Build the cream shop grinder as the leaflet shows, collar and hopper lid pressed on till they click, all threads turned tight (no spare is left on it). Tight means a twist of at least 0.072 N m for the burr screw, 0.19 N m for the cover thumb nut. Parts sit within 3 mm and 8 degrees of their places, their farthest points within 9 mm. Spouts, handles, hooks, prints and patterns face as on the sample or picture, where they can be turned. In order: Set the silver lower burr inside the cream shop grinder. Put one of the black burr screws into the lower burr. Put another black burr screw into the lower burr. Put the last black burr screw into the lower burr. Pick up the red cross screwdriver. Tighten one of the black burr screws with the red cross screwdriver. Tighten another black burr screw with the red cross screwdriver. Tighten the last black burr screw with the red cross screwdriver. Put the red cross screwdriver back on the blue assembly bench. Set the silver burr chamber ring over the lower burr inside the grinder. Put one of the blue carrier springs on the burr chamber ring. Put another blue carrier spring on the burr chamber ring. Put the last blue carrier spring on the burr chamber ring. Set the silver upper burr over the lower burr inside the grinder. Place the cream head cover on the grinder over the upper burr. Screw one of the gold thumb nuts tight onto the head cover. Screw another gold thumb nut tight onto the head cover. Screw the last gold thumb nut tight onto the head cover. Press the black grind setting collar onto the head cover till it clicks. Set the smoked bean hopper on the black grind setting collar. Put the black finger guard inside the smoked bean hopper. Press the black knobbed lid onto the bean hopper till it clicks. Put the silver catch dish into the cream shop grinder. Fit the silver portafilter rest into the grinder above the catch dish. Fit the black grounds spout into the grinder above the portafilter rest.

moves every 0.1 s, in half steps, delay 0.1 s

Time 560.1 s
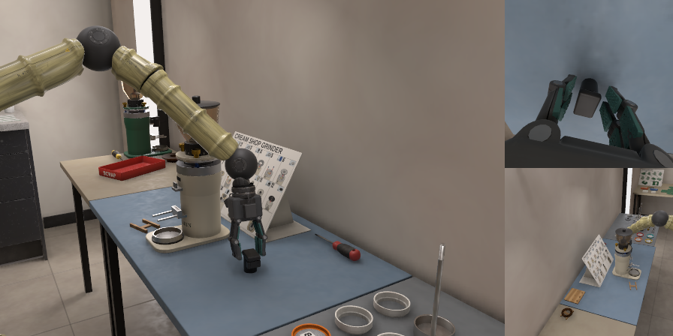C516 R493636526507598480594500534053e397504555

R500498500500500500460
R500500500500502500462
hold
hold
hold
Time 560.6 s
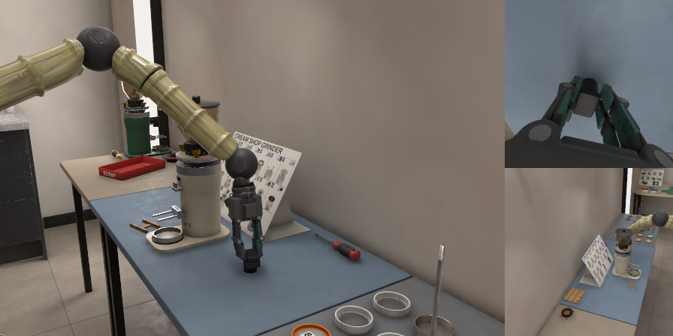C516 R493635526507598480594500533035e397504556

R500496500
R500492500
R500480500
R499472499
R499466499
R500464500
